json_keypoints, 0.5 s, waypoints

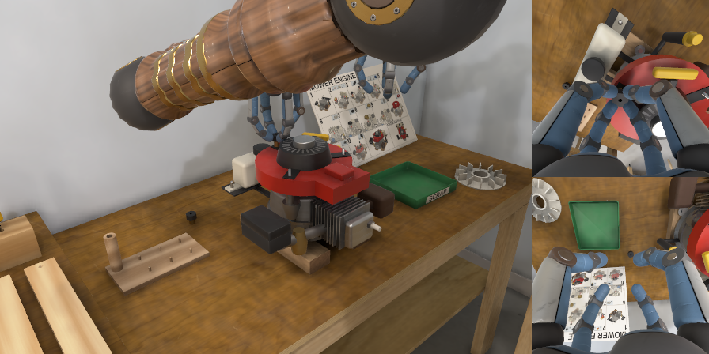R 675 -300 1052, 0 0 -100, 64 76 0, 65, tips 0 -42 178, 42 0 179, 0 42 179, -42 0 179. L 709 11 981, 0 0 -100, -6 -100 0, 20, tips 0 20 177, 20 0 177, 0 -20 177, -19 0 177. Base. Camera -173 508 1373, 79 -41 -45, -48 -88 -4
{"right": {"points": [674.9, -299.9, 1171.8, 647.2, -332.7, 1052.0, 701.8, -267.8, 1051.6], "thumb": [0.0, -42.0, 178.4], "index": [41.8, -0.2, 178.7], "middle": [0.0, 42.4, 178.7], "ring": [-41.9, 0.2, 179.0]}, "left": {"points": [709.6, 10.4, 1101.3, 708.1, -9.2, 981.3, 710.3, 30.5, 981.3], "thumb": [0.0, 19.6, 177.4], "index": [20.0, 0.3, 177.4], "middle": [0.0, -19.8, 177.4], "ring": [-19.4, 0.2, 176.8]}, "base": [0.0, 0.0, 0.000]}

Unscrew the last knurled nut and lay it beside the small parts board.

{"right": {"points": [674.8, -300.1, 1171.7, 647.2, -332.8, 1051.9, 701.6, -268.2, 1051.5], "thumb": [0.0, -42.1, 178.4], "index": [42.0, -0.2, 178.7], "middle": [0.0, 41.9, 178.8], "ring": [-42.1, 0.2, 179.0]}, "left": {"points": [709.4, 9.9, 1113.2, 694.3, -8.0, 993.3, 722.9, 27.8, 993.1], "thumb": [0.0, 23.3, 177.6], "index": [23.2, 0.5, 177.6], "middle": [0.1, -23.0, 177.8], "ring": [-22.4, 0.6, 176.9]}, "base": [0.2, -0.1, 0.000]}
